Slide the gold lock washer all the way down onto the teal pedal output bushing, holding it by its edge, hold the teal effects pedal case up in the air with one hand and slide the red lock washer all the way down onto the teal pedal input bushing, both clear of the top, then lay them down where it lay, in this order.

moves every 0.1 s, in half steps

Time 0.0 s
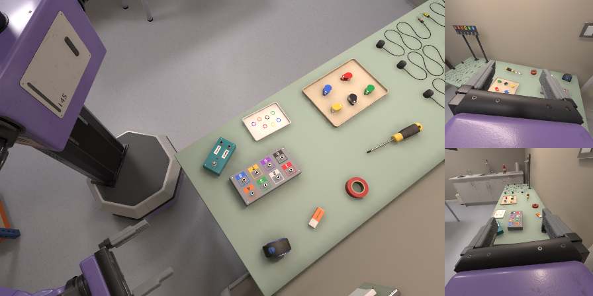C569 R468638257583511555556489418094e342652243 L523592393581519445442524422094e429611484

L500500500500500500460
L503512496498496505460
L507532488497490512460
L512558479497484521462
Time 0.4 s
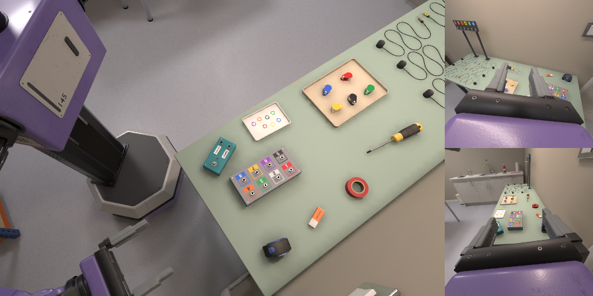C569 R468638257583511555556488418094e342652243 L523595392582522448444521420032e429611484

L517578470496480530500
L518590467495476536500
L519592465495474536500
L517594466495474536500
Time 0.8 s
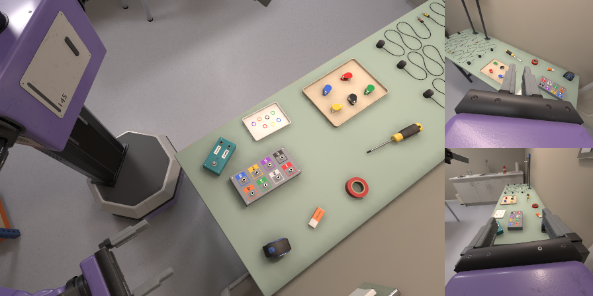C569 R468638257583511555556488418094e342652243 L527611386583538459453507412018e437608480

L517592466495474536500
L517592466495474536500
L517592466495474536500
L515592466495474536500
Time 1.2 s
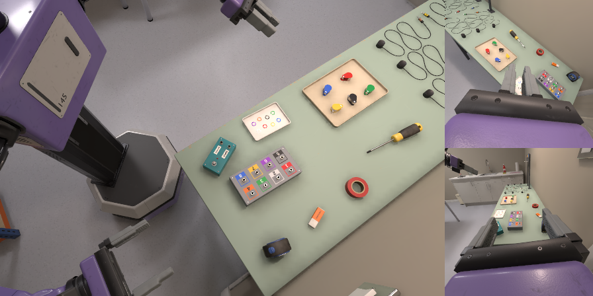C569 R468638257583511555556488418094e342652243 L530628380578555470468494405018e448606472

L515594466493474536500
L514592465493474536500e554506442
L514592465495474536500e554514440
L512592464495474536500e550514437
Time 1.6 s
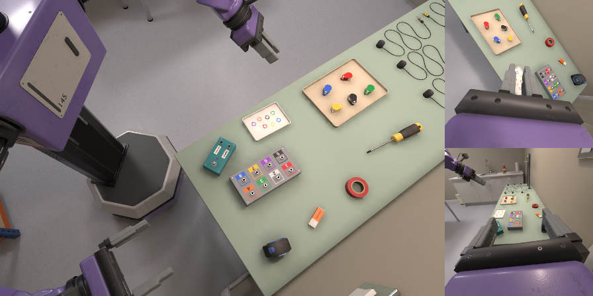C569 R468638257583511555556488418094e342652243 L533645374568571480487485402018e458607462

L512592464495474536500e546516437
L512592464495474536500
L514592463495474536500
L513594461493476536500
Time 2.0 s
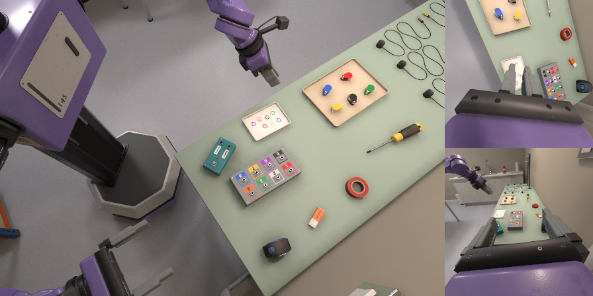C569 R468638257583511555556488418094e342652243 L535662367553584487507480402018e466610450

L513594461493476536500
L513594461493476536500
L513592461494474534500
L511586462495476531500
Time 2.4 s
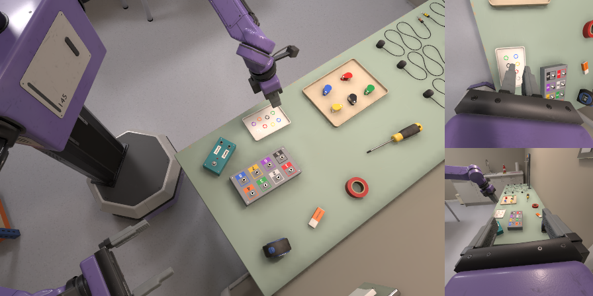C569 R468638257583511555556488418094e342652243 L538679360534593490527480406018e472617436

L508576465495480527500
L506556475497486521500
L504536485497490512500
L503518492498494505500
